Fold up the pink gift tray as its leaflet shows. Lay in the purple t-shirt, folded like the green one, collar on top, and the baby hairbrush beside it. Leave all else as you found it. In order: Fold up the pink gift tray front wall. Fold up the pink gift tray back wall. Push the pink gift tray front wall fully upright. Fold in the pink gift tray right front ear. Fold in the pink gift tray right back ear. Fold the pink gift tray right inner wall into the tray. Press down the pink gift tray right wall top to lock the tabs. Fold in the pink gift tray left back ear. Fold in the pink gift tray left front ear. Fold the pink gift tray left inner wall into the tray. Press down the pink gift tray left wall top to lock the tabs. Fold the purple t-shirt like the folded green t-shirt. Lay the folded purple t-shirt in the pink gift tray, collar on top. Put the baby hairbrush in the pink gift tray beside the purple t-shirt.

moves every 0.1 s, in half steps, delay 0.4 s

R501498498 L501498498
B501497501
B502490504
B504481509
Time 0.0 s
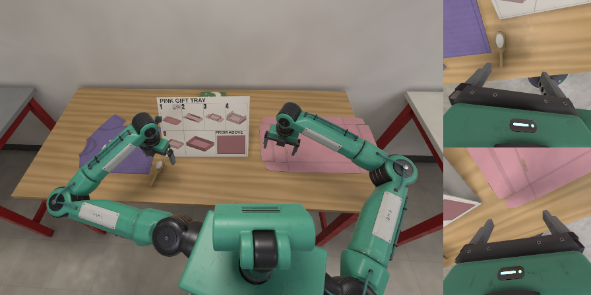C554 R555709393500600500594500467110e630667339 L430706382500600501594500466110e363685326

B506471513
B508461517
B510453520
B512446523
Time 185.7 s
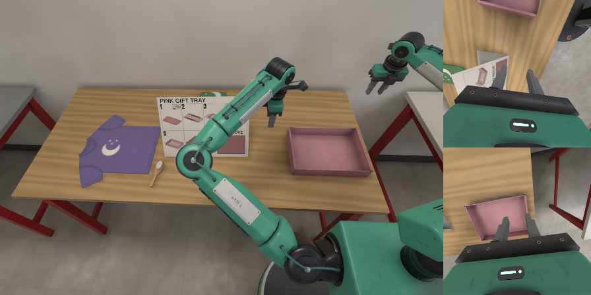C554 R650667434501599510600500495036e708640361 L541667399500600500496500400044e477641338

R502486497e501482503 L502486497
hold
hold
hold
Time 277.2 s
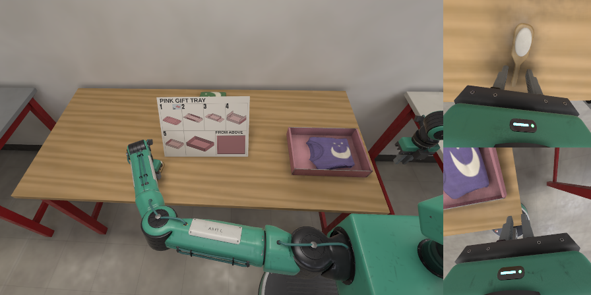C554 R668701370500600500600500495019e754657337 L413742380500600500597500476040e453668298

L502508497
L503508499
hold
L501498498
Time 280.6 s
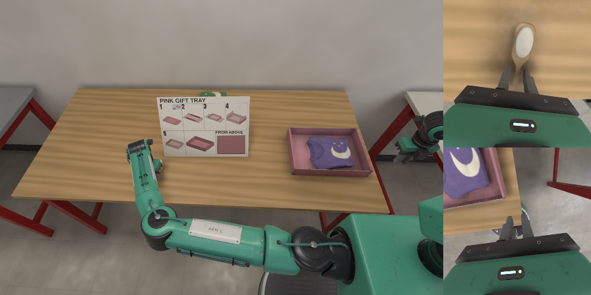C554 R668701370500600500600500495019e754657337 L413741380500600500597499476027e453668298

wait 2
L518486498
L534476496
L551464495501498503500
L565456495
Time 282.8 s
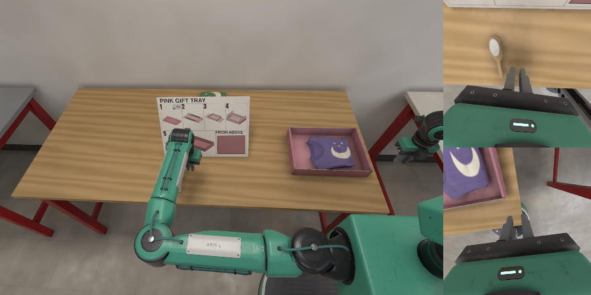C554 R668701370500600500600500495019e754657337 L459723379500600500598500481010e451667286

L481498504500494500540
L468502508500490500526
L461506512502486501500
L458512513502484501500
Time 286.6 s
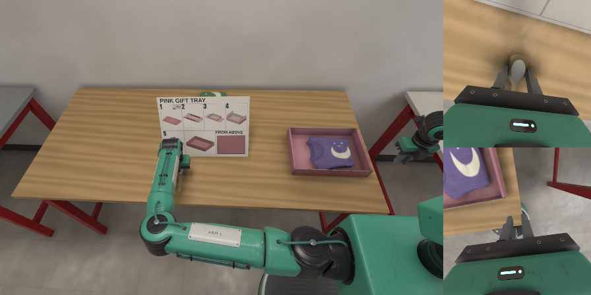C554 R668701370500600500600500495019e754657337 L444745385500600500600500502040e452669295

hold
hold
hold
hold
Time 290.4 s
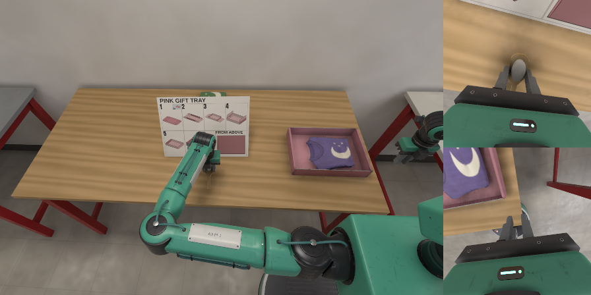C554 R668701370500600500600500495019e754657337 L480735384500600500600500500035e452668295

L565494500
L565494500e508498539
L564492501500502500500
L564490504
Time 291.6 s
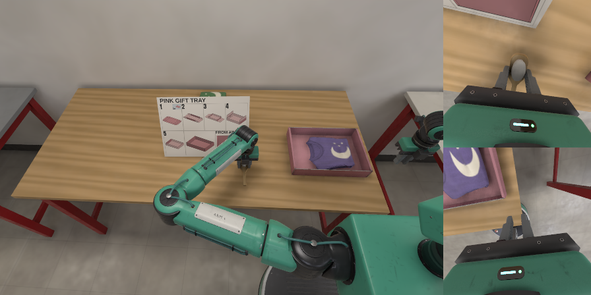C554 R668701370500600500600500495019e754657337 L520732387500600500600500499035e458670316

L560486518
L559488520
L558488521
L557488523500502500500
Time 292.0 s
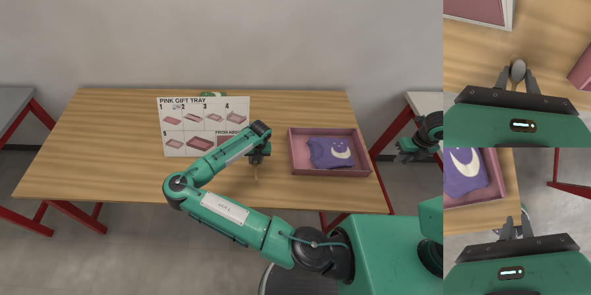C554 R668701370500600500600500495019e754657337 L533729391500600500600500498035e463670327

L558488524e541492554
L556490527
L554490531
L553490532503502499500
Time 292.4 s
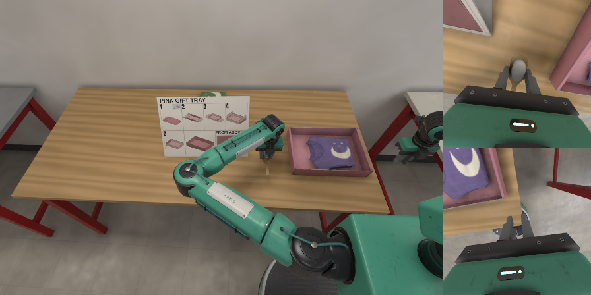C554 R668701370500600500600500495019e754657337 L545727396500600500600500498035e470670339

L553490532
L554490531
L555492529
L557496526
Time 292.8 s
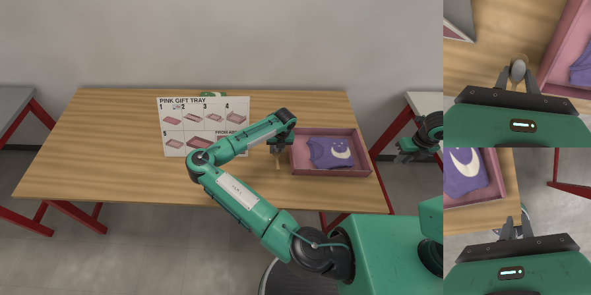C554 R668701370500600500600500495019e754657337 L557725402500600500600500497035e479669349

L558500524500500500500
L558502521e552496537
L559502520
L559504520
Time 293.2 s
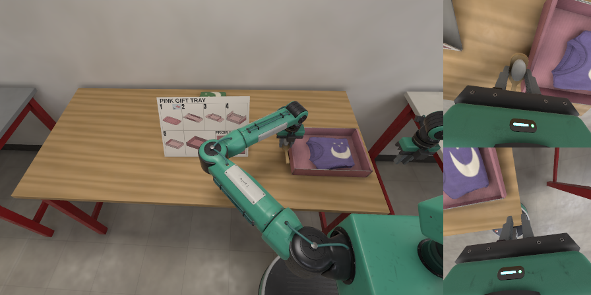C554 R668701370500600500600500495019e754657337 L569723409500600501600500496035e488669359

L558506517
L544508513
L532504509
L517500504
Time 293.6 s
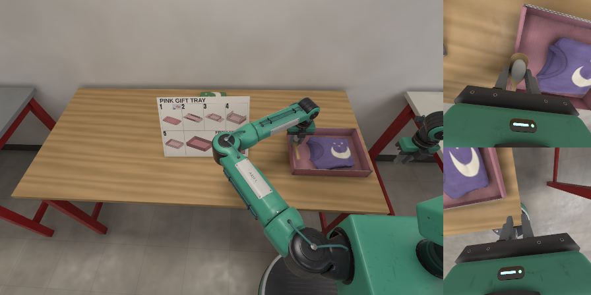C554 R668701370500600500600500495019e754658337 L581724414500600500600500496035e500669366

hold
L499498497
hold
hold
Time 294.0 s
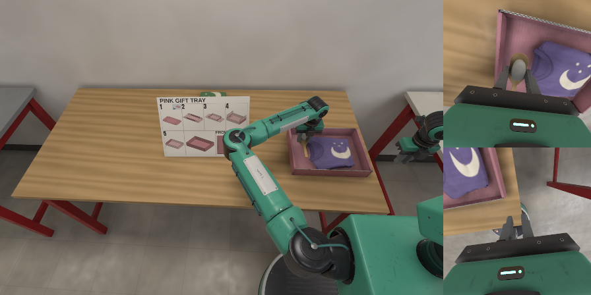C554 R668701370500600500600500495019e754657337 L590726417500600500600500496035e509670371

hold
hold
L497500498
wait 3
L499506497
L498516499
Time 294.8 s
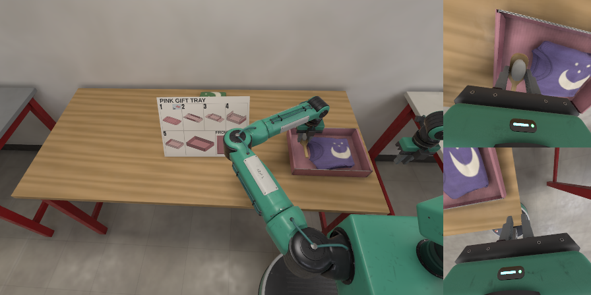C554 R668701370500600500600500495019e754658337 L590726417500600501600500496035e509670371

L498526499
L498534499
L498538499
L497538498
L498538496
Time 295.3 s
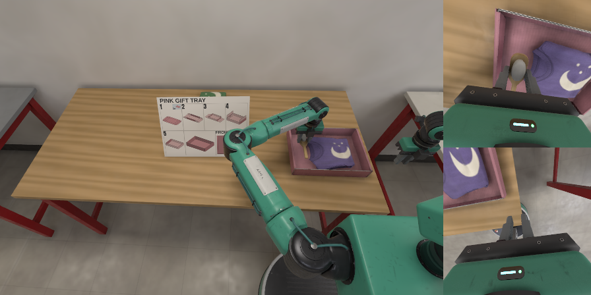C554 R668701370500600500600500495019e754658337 L590728417500600501600500496035e509671371

L498536499
L498530499
L498520499
hold
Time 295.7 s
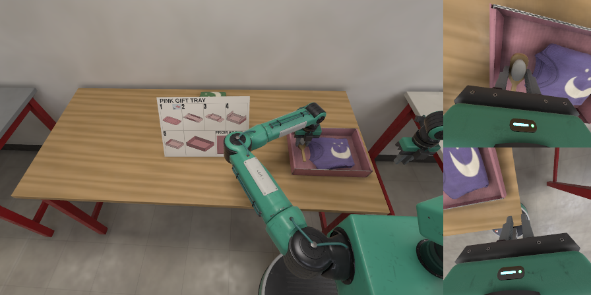C554 R668701370500600500600500495019e754658337 L590736417500600500600500496035e509675371

L499502497
hold
hold
hold
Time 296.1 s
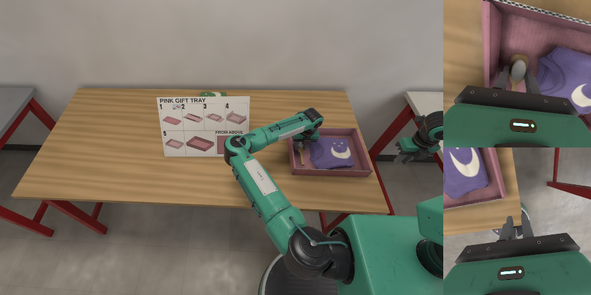C554 R668701370500600500600500495019e754658337 L590743417500600500600500496035e509679371

L498502499
L498506499
L498508499
L499508497
L499498497
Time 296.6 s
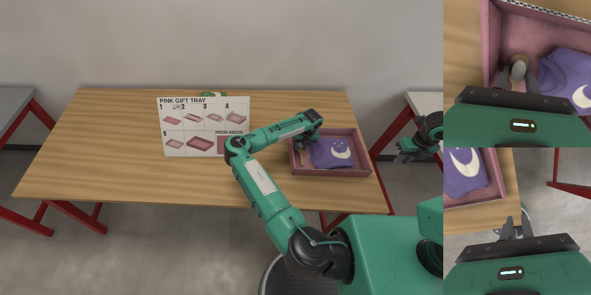C554 R668701370500600500600500495019e754658337 L590743417500600501600500496035e509679371

hold
hold
hold
hold
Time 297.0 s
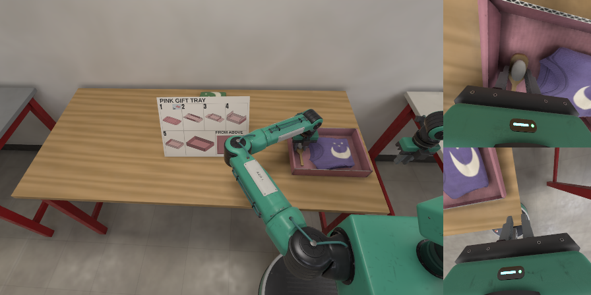C554 R668701370500600500600500495019e754657337 L590744417500600501600500496035e509680371

hold
L500498500500500500510
L500498500500500500509
hold
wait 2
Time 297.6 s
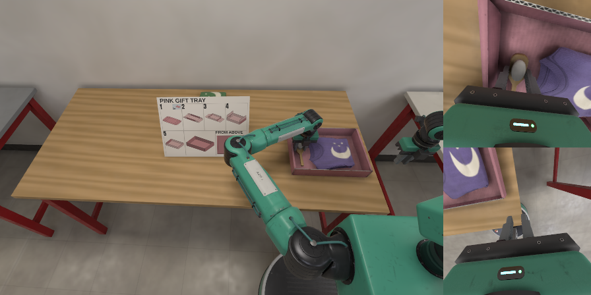C554 R668701370500600500600500495019e754658337 L590744417500600501600500496035e509680371

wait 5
L499484497
L499468497500502500500
L499448497
L499436497
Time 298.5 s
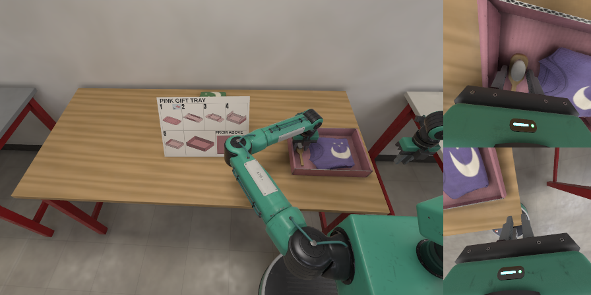C554 R668701370500600500600500495019e754658337 L590744418500600500600500496044e510680371

L496430495
L495430489
Re499500502 L491430485e492464497
L485434478e486466496
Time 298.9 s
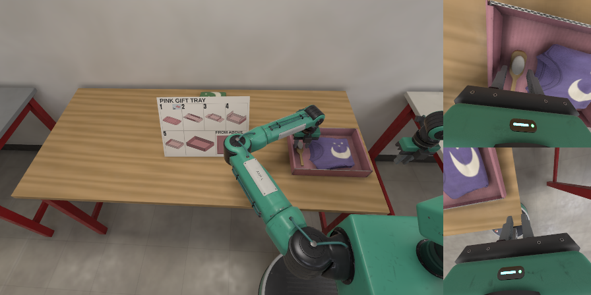C554 R668701370500600500600500495019e754658337 L590736417500600500600500495044e509677371

L483436472e484468492
L480440468
L475442465
L473446461
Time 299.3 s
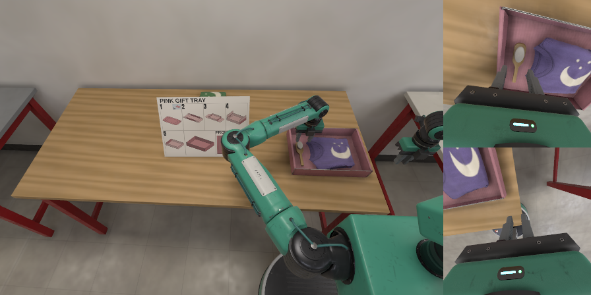C554 R668701370500600500600500495019e754657337 L588722415500600501600500495044e507670371

L470450459
L468454455
L466458454
L465462451
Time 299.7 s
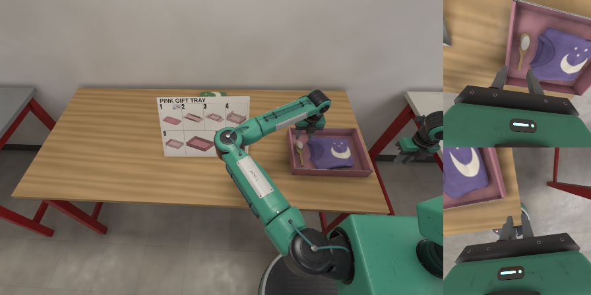C554 R668701370500600500600500495019e754657337 L584709409500600501600500495044e502664368

L464468450
L461470446
L461474446e460488466
L463476447e464488467
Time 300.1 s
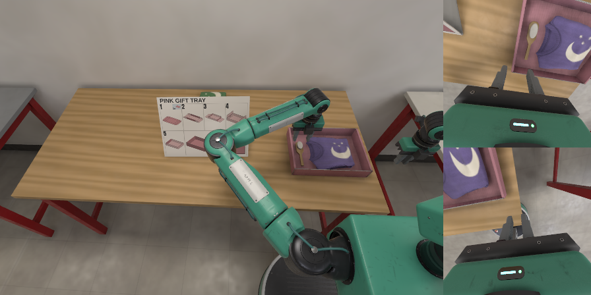C554 R668701370500600500600500495019e754657337 L577700399500600501600500495044e494660363

L469482456e473492472
L476490467
L488494482
hold
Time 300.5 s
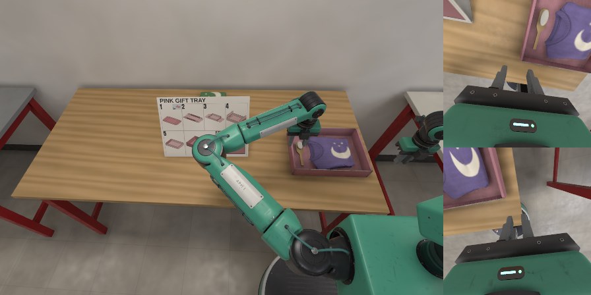C554 R668701370500600500600500495019e754657337 L569694388500600501600500495044e486658356

L501498498499502502500
hold
L499498497500500500500
hold
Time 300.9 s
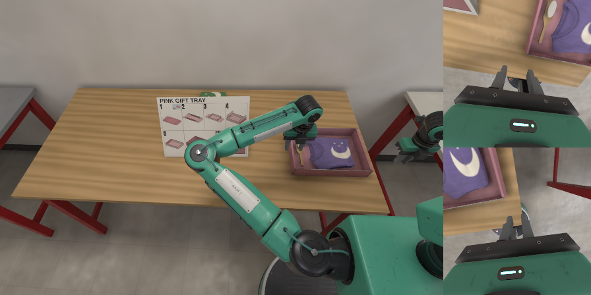C554 R668701370500600500600500495019e754657337 L565693383500600500600500495044e480657350

R499498497500500500540 L499498497500500500540
R503494492500500500540 L493496496500500500540
R506488487500500500540 L485494490500500500540
R508478481500500500540 L473490482500500500540
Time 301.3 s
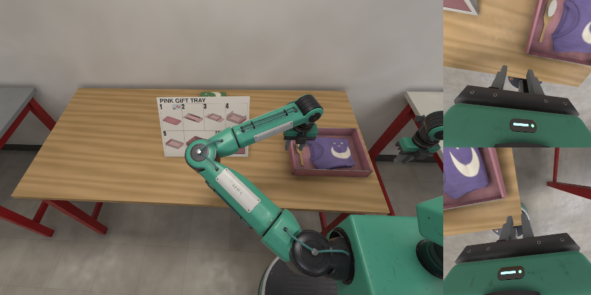C554 R668701370500600500600500495019e754657337 L565692383500600500600500495044e481657351

R508474477500500500537 L465488477500500500525
R508472474 L463486476
R509472475 L463486476
R510472473 L465488477
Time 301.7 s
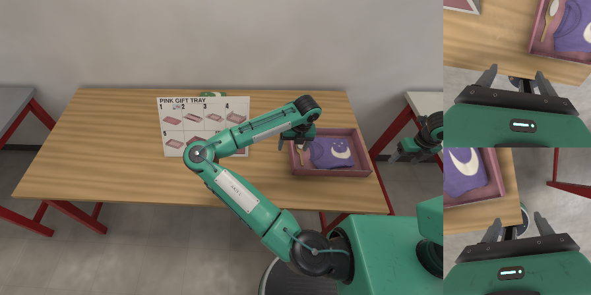C554 R669700369500600500600500495084e755657336 L563692381500600500600500495096e479657349

R510474473 L465488477
R509478479 L472490481
R507484486 L478492486
R504490491 L490494493
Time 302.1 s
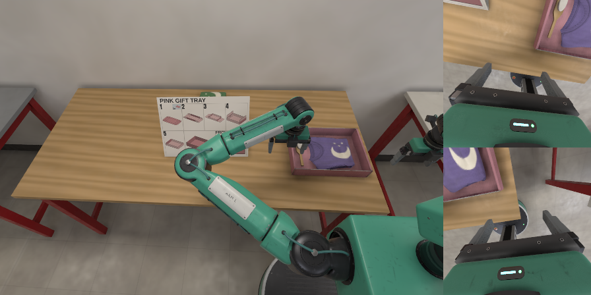C554 R671694364500600500600500495110e757655333 L555689377500600500600500495110e474657343

L498496496
hold
hold
hold
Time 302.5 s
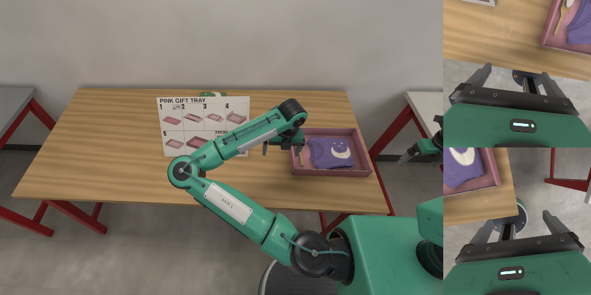C554 R672690360500600500600500495110e759654330 L550688374500600500600500495110e469658337

hold
hold
hold
hold
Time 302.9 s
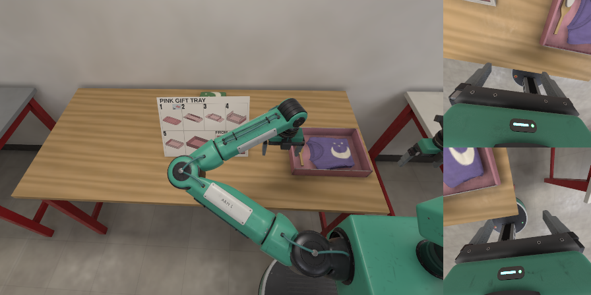C554 R672690360500600500600500495110e759653330 L550687373500600500600500495110e469658336

hold
hold
hold
hold
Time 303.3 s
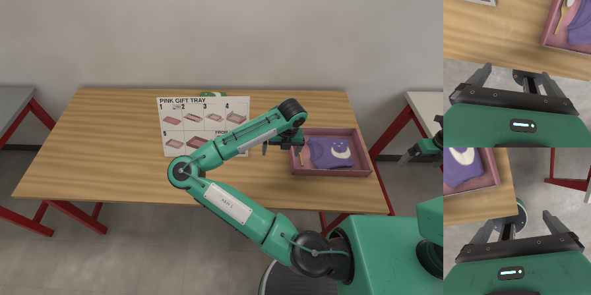C554 R672690360500600500600500495110e759653330 L550687373500600500600500495110e469657336

done
